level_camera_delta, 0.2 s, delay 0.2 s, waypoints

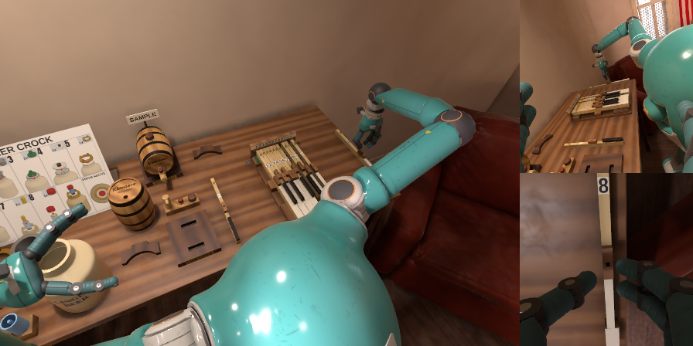R 402 813 855, 3 100 1, 91 -4 41, 17, tips 0 -17 145, 12 17 147, -12 17 146. L -306 500 260, 81 7 58, 52 35 -78, 126, tips 0 75 145, 12 -74 147, -12 -74 147. Base. Camera 893, 0 75 66, 100 0 0

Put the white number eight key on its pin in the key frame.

R502512500501500499499t500501500i500499500m500499500 L500500500 B500500500
